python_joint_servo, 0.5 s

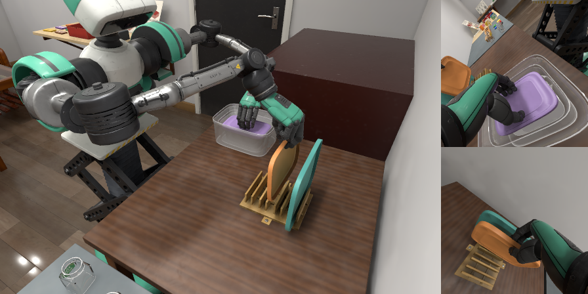R joints 109 15 -90 84 63 -80 71, 592 44 1019, 3 0 -100, 100 0 3, 0, tips 14 40 124, 24 54 124, 5 53 124, -10 43 56, -22 42 51. L joints 57 91 -56 116 123 -69 -75, 369 295 889, 0 0 -100, 2 100 0, 50, tips 15 -15 124, 21 -79 125, 4 -79 125, -12 -80 122, -28 -82 110. Torso joints 218. Base. Camera 740 -557 1427, -40 71 -58, 87 49 0
right.servo_j([1.905, 0.259, -1.569, 1.468, 1.100, -1.399, 1.247])
right.gripper.move(0.000)
right.move_thumb(0.014, 0.040, 0.124)
right.move_index(0.024, 0.054, 0.124)
right.move_middle(0.005, 0.053, 0.124)
right.move_ring(-0.010, 0.043, 0.056)
right.move_little(-0.022, 0.042, 0.051)
left.servo_j([0.990, 1.586, -0.985, 2.026, 2.142, -1.202, -1.308])
left.gripper.move(0.050)
left.move_thumb(0.015, -0.015, 0.124)
left.move_index(0.021, -0.079, 0.125)
left.move_middle(0.004, -0.079, 0.125)
left.move_ring(-0.012, -0.080, 0.122)
left.move_little(-0.028, -0.082, 0.110)
torso.move(0.218)
base.move(0.000, 0.000, 0.000)

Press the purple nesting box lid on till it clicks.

right.servo_j([1.905, 0.252, -1.569, 1.458, 1.100, -1.399, 1.244])
right.move_thumb(0.015, 0.060, 0.115)
right.move_index(0.023, 0.050, 0.123)
right.move_middle(0.005, 0.046, 0.121)
right.move_little(-0.021, 0.041, 0.052)
left.servo_j([0.972, 1.588, -1.000, 2.008, 2.142, -1.188, -1.343])
left.gripper.move(0.051)
left.move_thumb(0.015, -0.014, 0.124)
left.move_index(0.022, -0.079, 0.125)
left.move_middle(0.005, -0.079, 0.125)
left.move_little(-0.028, -0.082, 0.109)
